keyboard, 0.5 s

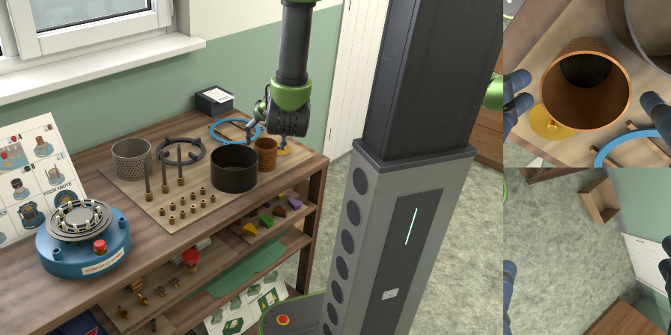R 477 683 1254, -20 84 51, -32 -55 78, 126, tips 0 -75 146, 12 74 147, -12 74 147. L 74 806 1315, -1 100 0, -99 -1 11, 98, tips 0 58 146, 12 -57 147, -12 -57 147. Base. Camera 909, 2 57 82, 100 -3 0

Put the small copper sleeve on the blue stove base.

L> a1 f6
